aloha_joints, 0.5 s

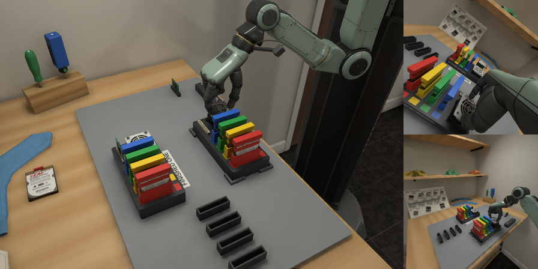R joints 37 -7 132 10 -88 -10, 439 -198 115, 3 2 -100, 92 -40 2, 27, tips 20 25 148, 20 87 150, 8 54 76, -13 51 67. Torso joints 721. Base. Camera 1049 238 649, -58 -48 -65, -64 77 0
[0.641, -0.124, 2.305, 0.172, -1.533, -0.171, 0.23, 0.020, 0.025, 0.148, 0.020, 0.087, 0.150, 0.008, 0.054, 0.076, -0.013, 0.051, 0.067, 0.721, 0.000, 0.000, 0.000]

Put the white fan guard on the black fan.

[0.642, -0.135, 2.304, 0.179, -1.531, -0.178, 0.10, 0.020, 0.031, 0.147, 0.021, 0.081, 0.149, 0.008, 0.053, 0.076, -0.013, 0.051, 0.068, 0.721, 0.000, 0.000, 0.000]
